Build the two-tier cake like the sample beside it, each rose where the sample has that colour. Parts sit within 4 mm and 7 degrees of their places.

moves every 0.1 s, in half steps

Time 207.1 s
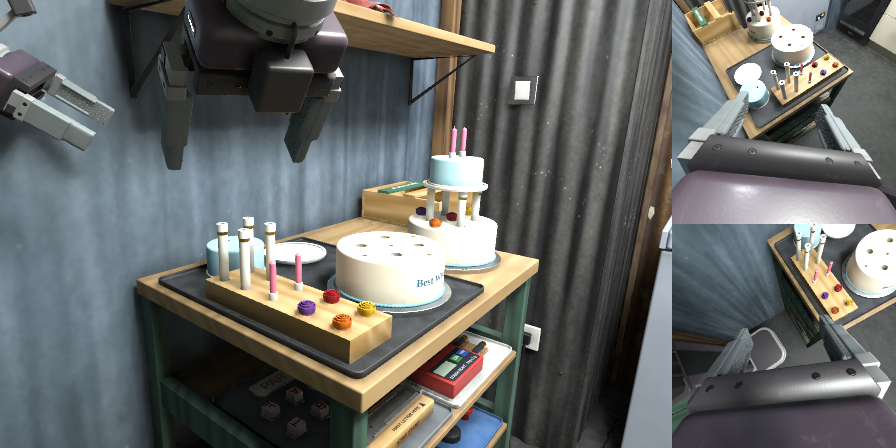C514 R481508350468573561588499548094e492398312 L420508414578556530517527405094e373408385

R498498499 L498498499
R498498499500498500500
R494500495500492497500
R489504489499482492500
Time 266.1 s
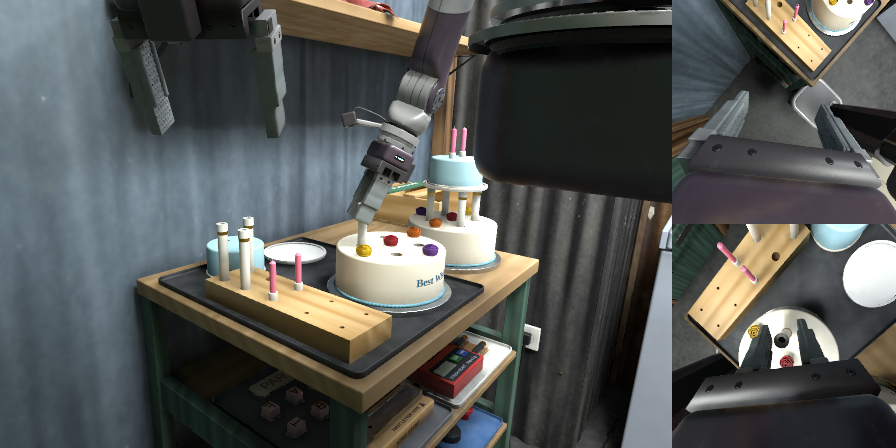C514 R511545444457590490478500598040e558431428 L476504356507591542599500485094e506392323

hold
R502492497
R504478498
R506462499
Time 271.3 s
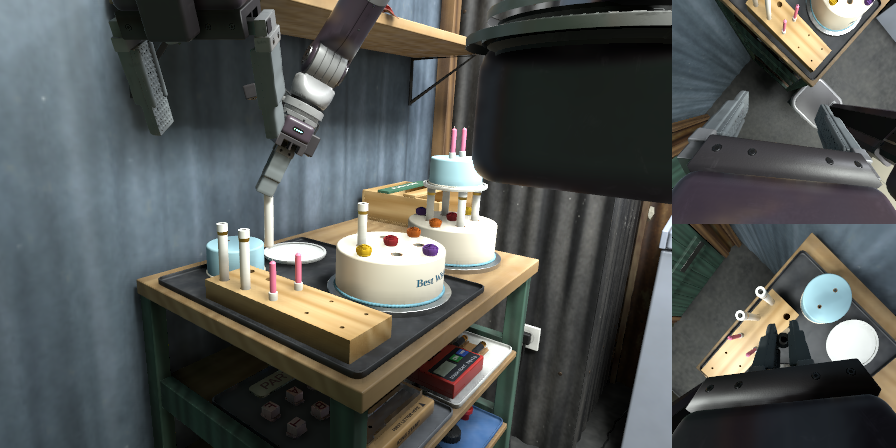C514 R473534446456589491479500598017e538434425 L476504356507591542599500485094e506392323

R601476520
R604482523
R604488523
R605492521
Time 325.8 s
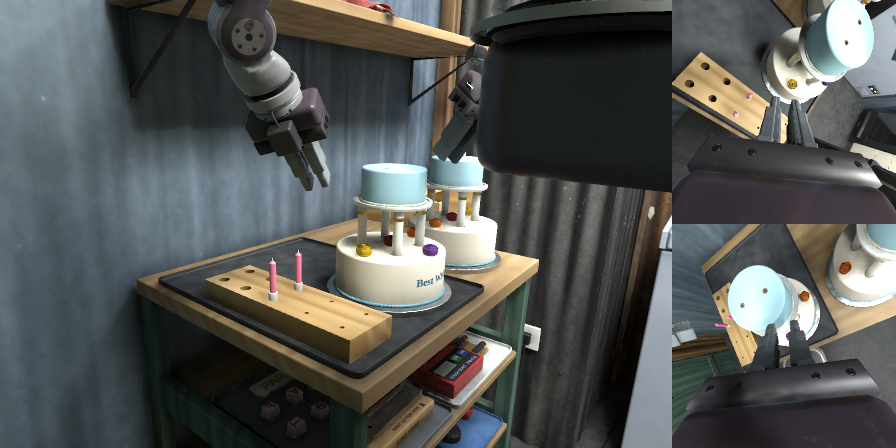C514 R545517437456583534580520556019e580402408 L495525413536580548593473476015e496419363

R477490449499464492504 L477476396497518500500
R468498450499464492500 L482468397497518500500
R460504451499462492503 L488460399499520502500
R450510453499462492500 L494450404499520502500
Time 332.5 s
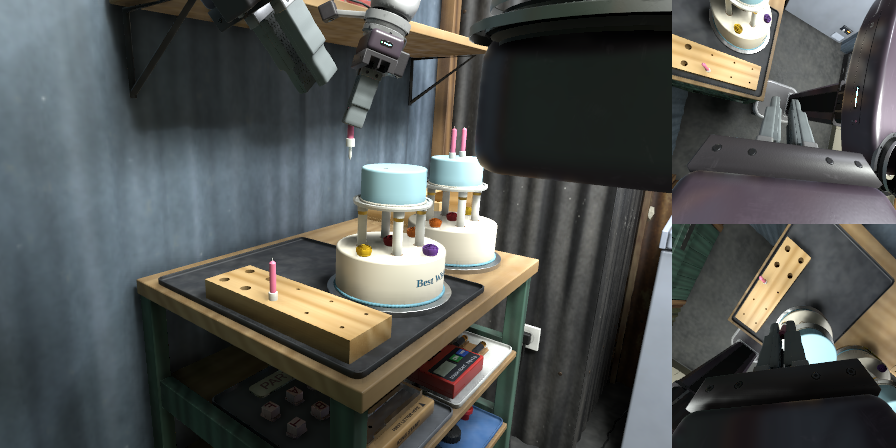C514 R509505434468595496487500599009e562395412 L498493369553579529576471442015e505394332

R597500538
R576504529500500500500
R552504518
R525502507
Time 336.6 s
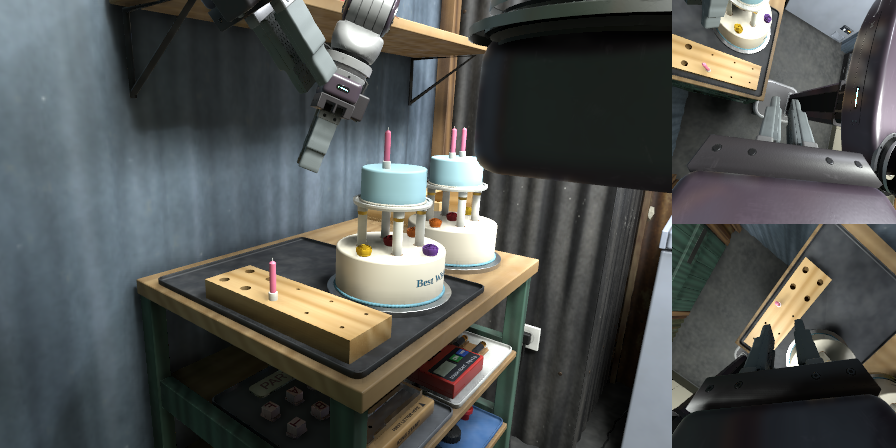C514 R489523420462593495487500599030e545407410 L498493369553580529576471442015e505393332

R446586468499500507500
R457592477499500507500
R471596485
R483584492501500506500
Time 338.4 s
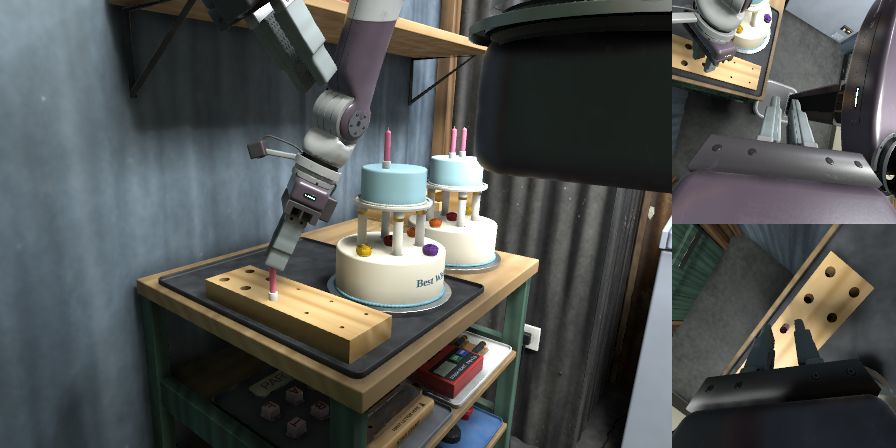C514 R478557414459591495487500599030e530441408 L498493369553580529576471442015e505393332

R501532498
R503514500500500503496
hold
R503498500500502500495
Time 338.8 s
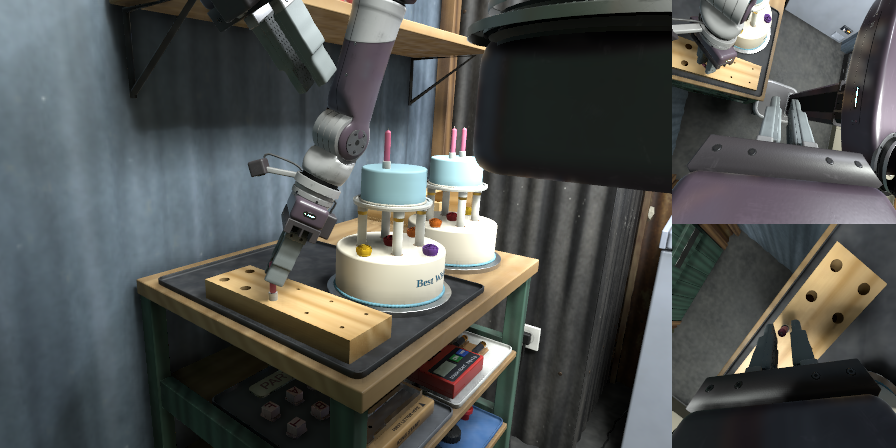C514 R478562414458591495487500599022e530446408 L498493369553580529576471442015e505393332

hold
R503500500500500500496
hold
R503498500500500500497
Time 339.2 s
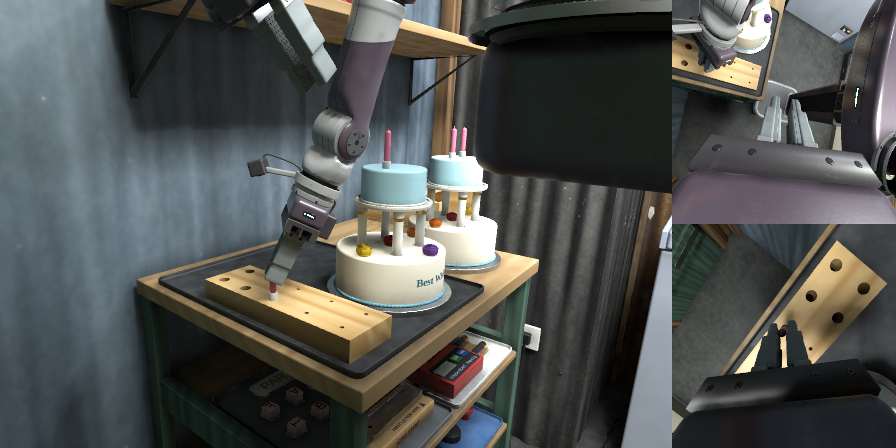C514 R478562414458591495487500599013e530446408 L498493369553579529576471442015e505393332

hold
R503498500500500500497
hold
R503496500
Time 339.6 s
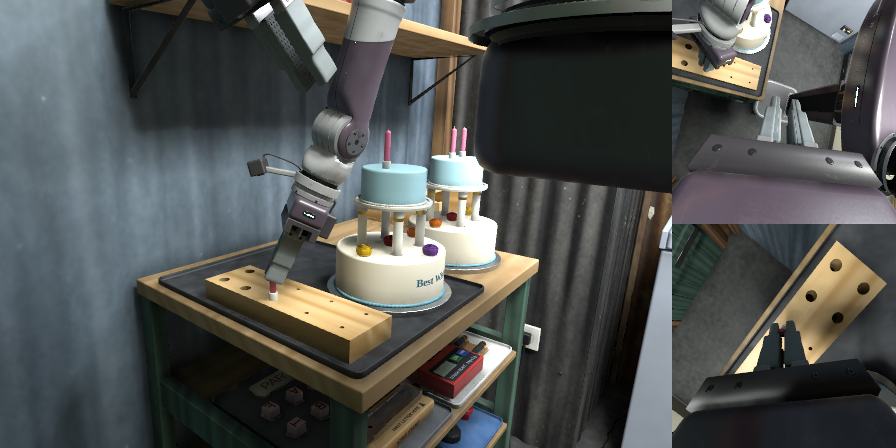C514 R478561414459591495487500599009e529446408 L498493369553580529576471442015e505393332

R503486500
R503474500
R503462500
R503456500
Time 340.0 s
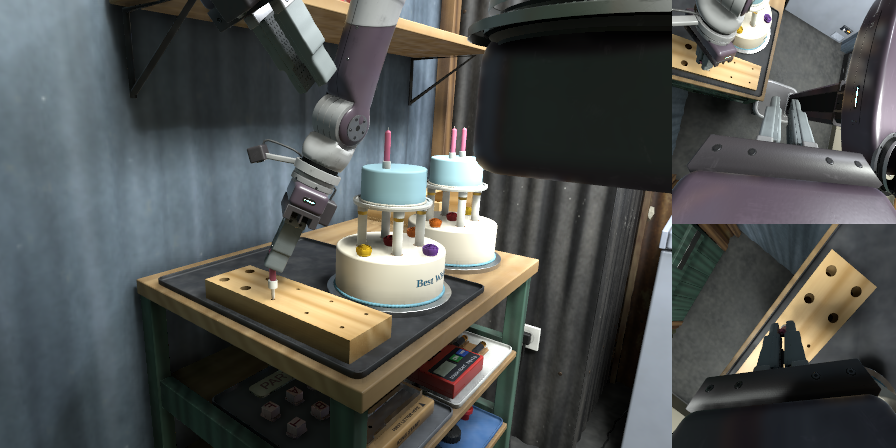C514 R478556414459591495487500599009e530441408 L498493369553579529576471442015e505393332

R504470498
R504488498
hold
hold
R503482500
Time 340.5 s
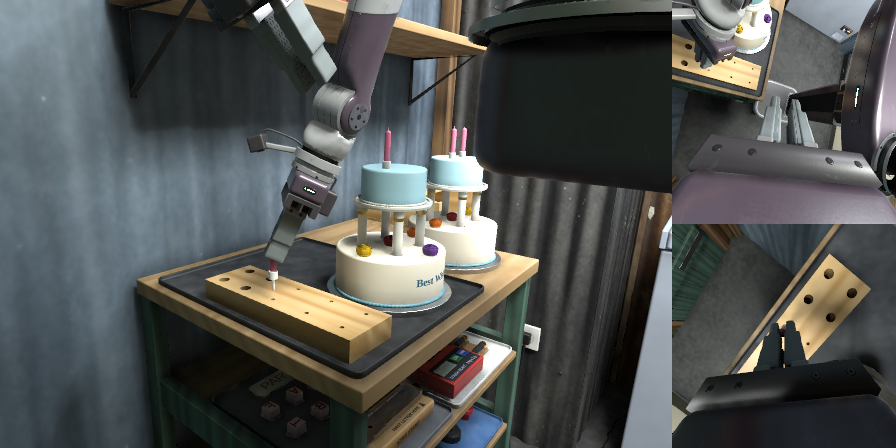C514 R478553414459591495487500599009e531438408 L498493369553579529576471442015e505393332

R506460499
R520432498
R538414497
R562410495
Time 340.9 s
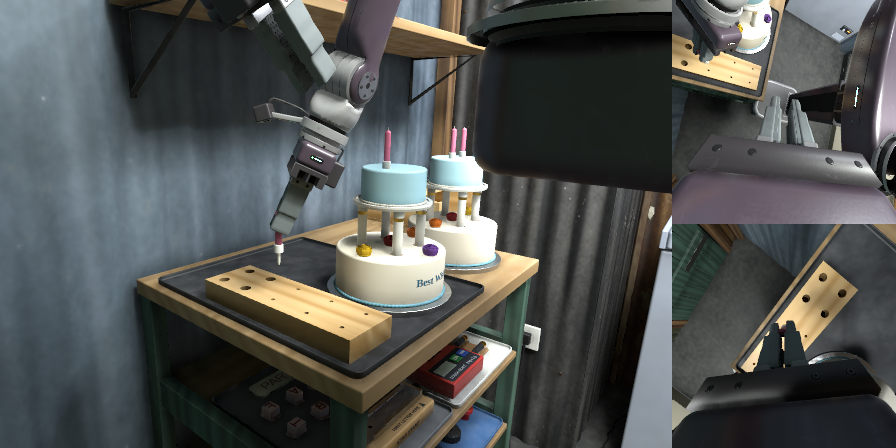C514 R482540414458591495487500599009e535425407 L497493369553579529576471442015e505393332

R581420494
R593432494
R601442495
R602448503
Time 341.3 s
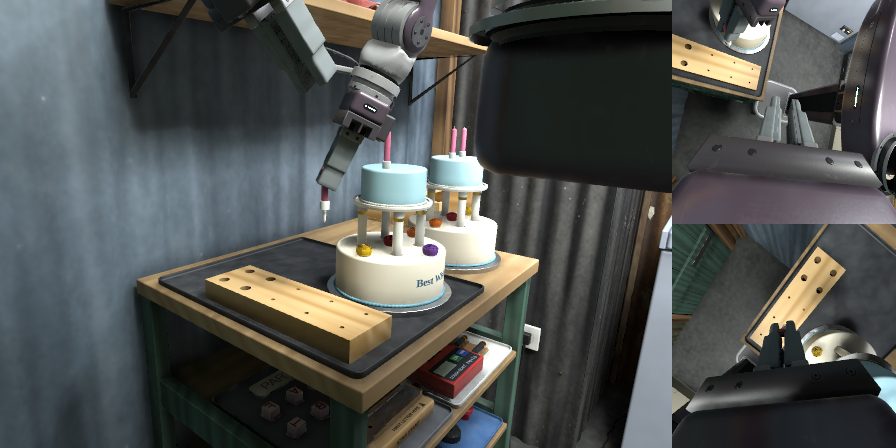C514 R500524413458591495487500599009e551409405 L498493369553579529576471442015e505394332

R601448513
R592446531
R583444550
R570446567498500499500
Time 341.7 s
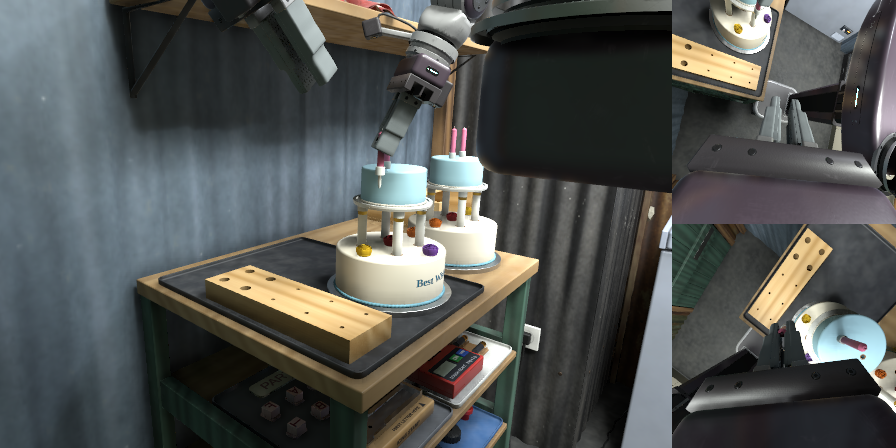C514 R517514418458591495487500599009e567397408 L498493369553579529576471442015e505394332

R557448580
R547452590
R543460594
R538478591
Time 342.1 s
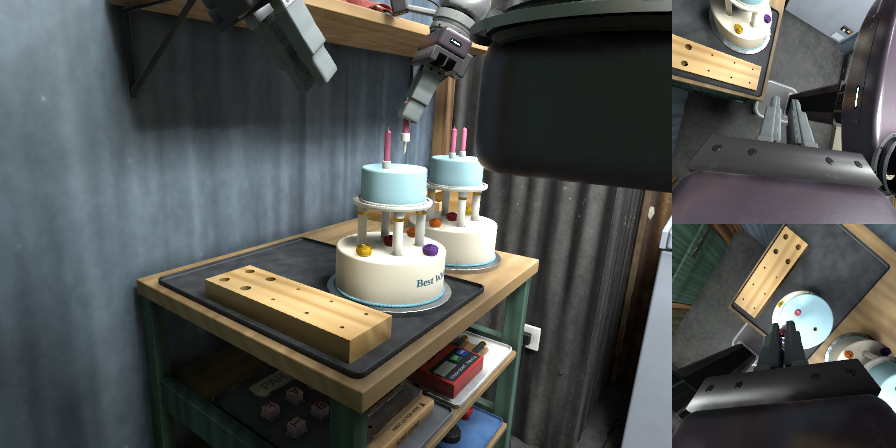C514 R530502438458590494487500599009e577391414 L498493369553579529576471442015e505394332

R533496581
R522514553
R512526524
R504520505
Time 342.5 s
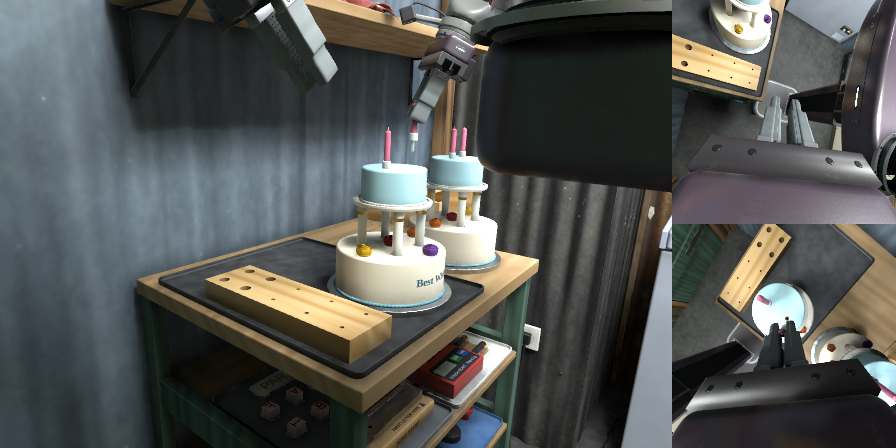C514 R534504450458591494487500599009e578394422 L498493370553580529576471442015e505394332

hold
R501500498
hold
hold
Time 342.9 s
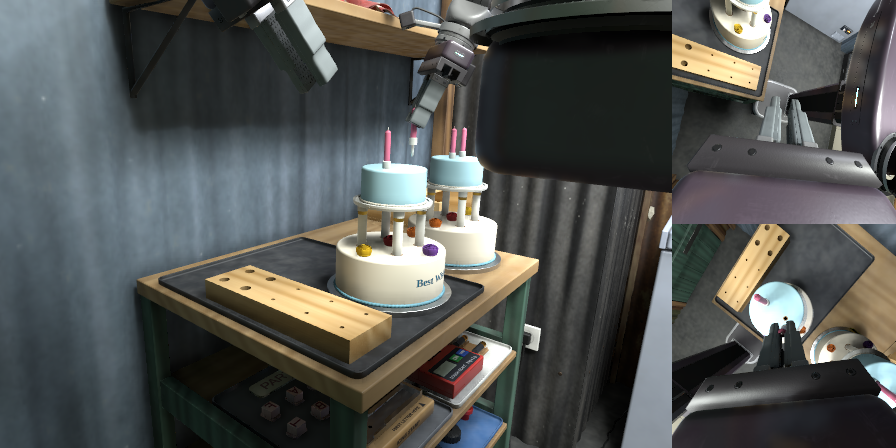C514 R534506451458591495487500599009e577394422 L498493369553580529576471442015e505394332

hold
hold
hold
hold
R500498497
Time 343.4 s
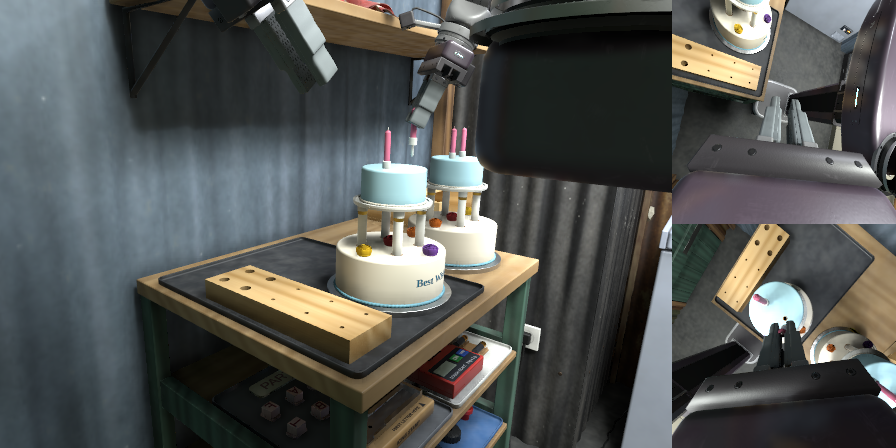C514 R534506451458591495487500599009e577394422 L498493369553580529576471442015e505394332

hold
hold
hold
R490500497
R481504495
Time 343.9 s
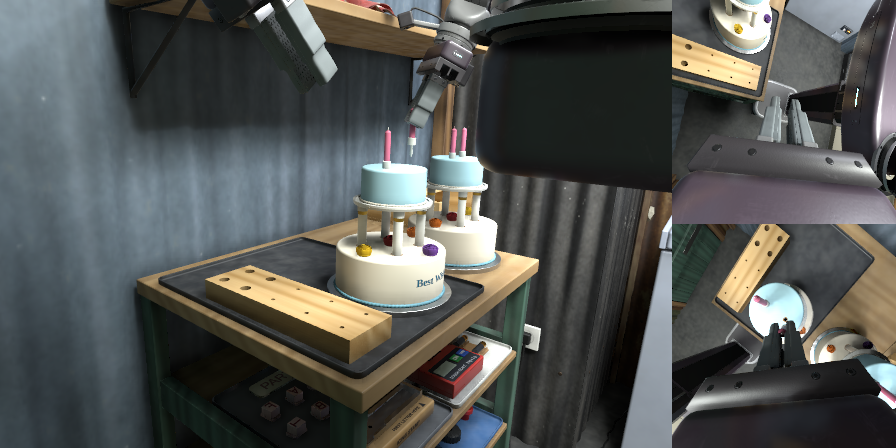C514 R534506451458591495487500599009e577394422 L498493370553580529576471442015e505394332

R481508495
R487510497
R494510498
R500514497
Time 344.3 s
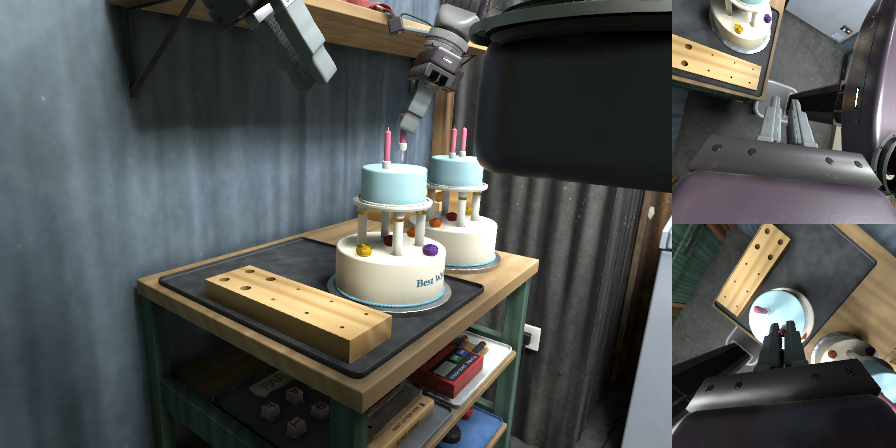C514 R530508450459591495487500599009e574396424 L498493370553580529576471442015e505394332

R501522498
R503528500
R503522500
R501516498
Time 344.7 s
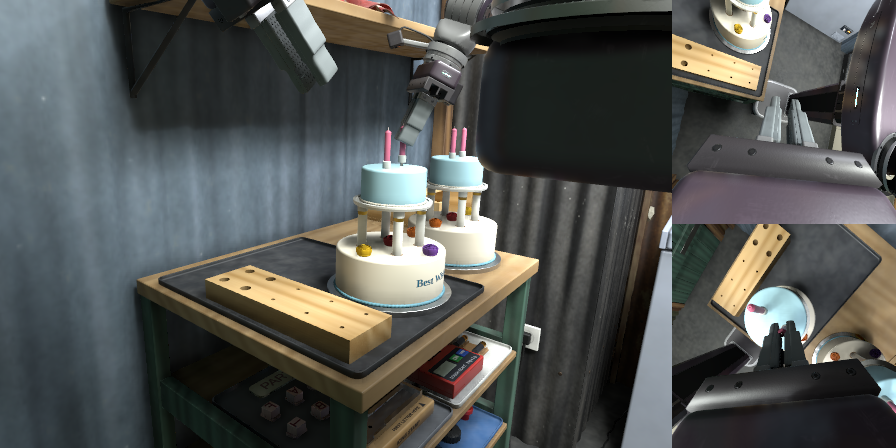C514 R530513450458591494487500599009e572399427 L498493369553580529576471442015e505394332

hold
hold
hold
R501498498500500500521
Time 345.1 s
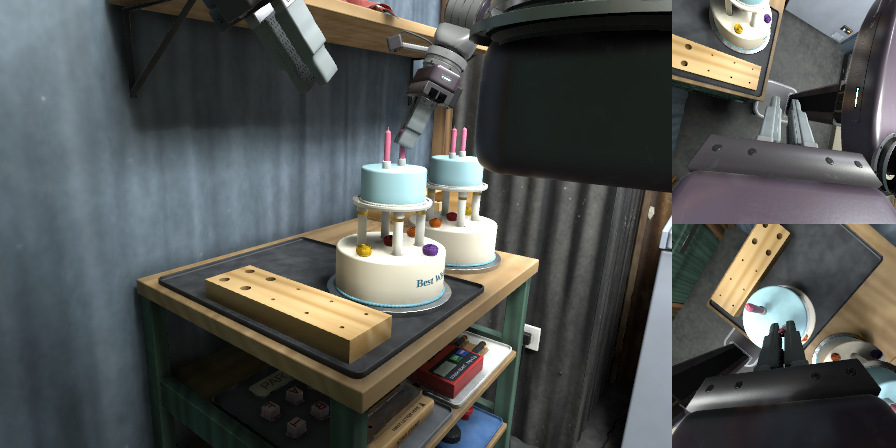C514 R530514450458591495487500599009e571400427 L498493369553580529576471442015e505394332

hold
hold
hold
R504492498
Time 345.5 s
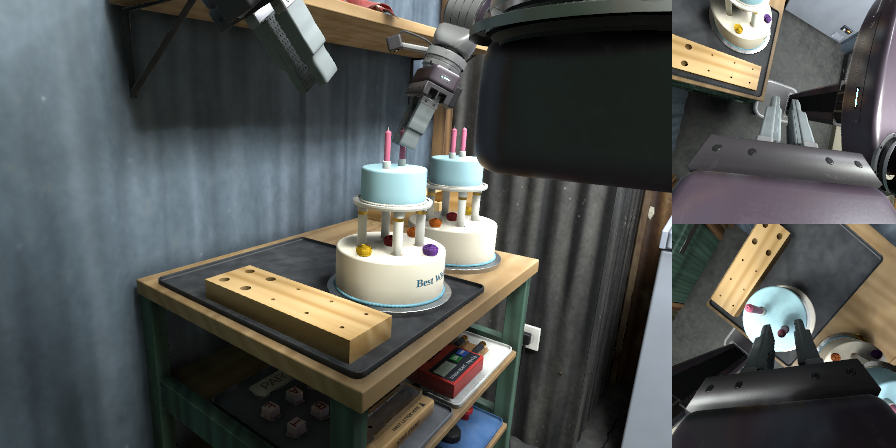C514 R530514450459591495487500599030e571400427 L498493370553580529576471442015e505394332

R504478498
R506462499
R507450498
R512446497
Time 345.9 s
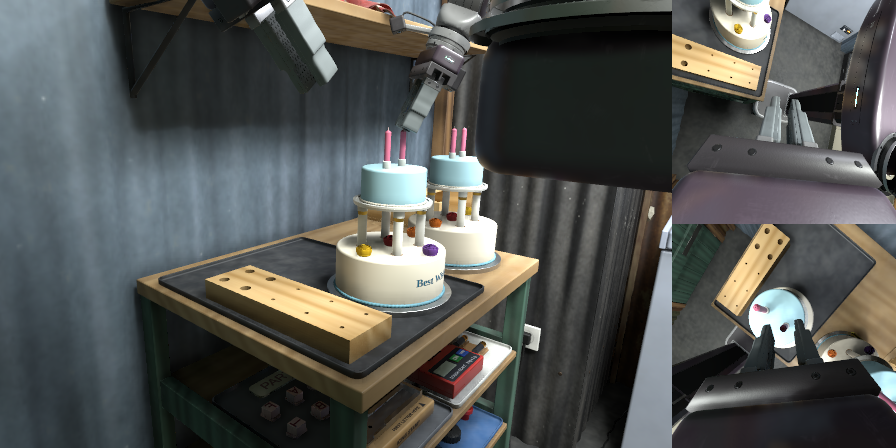C514 R531507450458591495487500599030e575396423 L498493370553580529576471442015e505394332

R520448500
R539462505
R565482508
R582494508
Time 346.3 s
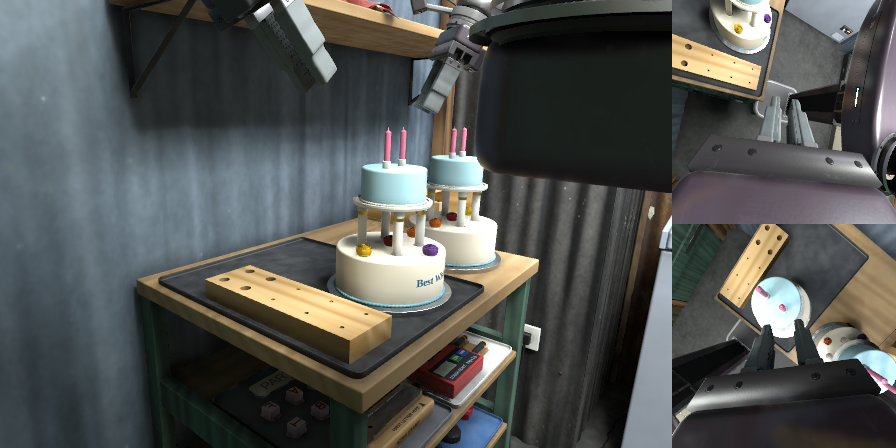C514 R541499452458591495487500599030e582391419 L498493369553579529576471442015e505394332

R588498508
R575500508
R555502505
R529502502
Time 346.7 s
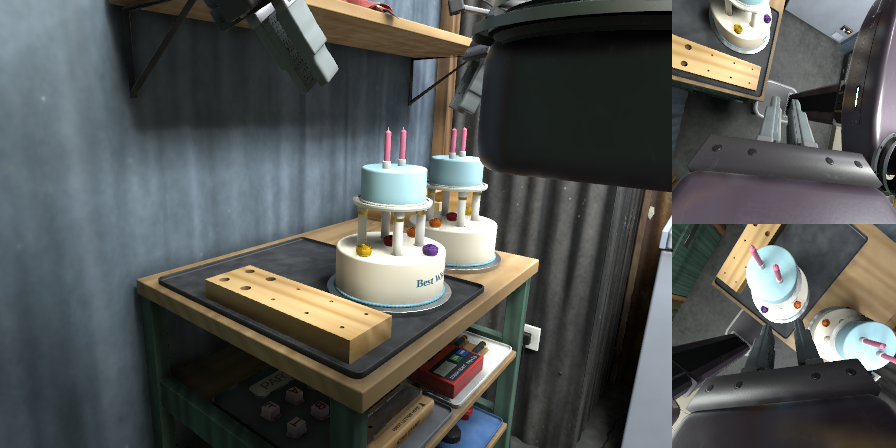C514 R555499453458591495487500599030e589390419 L498493370553580529576471442015e505394332

R511500499
hold
hold
hold
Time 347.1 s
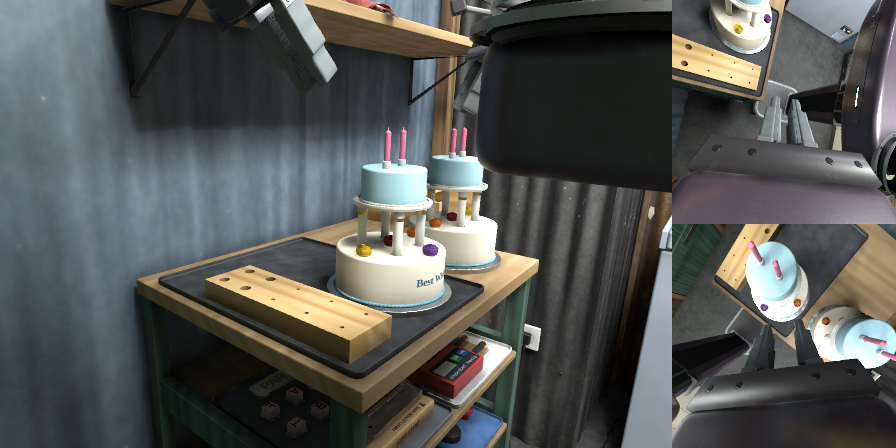C514 R556499453459591495487500599030e590390419 L498493370553580529576471442015e505394332

hold
hold
hold
R501498498
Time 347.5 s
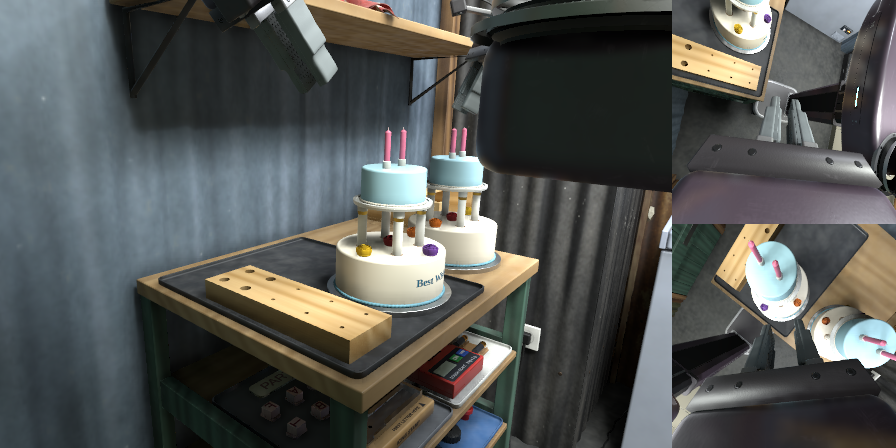C514 R556499453459591495487500599030e590390419 L498493370553580529576471442015e505394332

hold
hold
hold
hold
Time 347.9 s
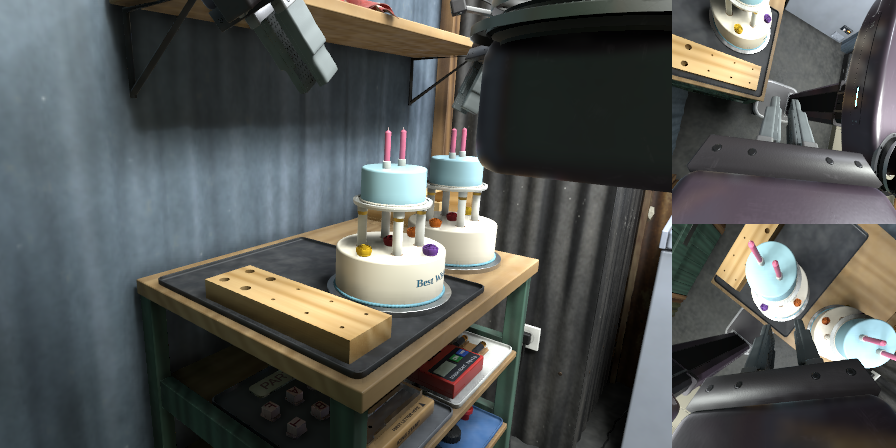C514 R556499453459591495487500599030e590390419 L498493370553580529576471442015e505394332

done
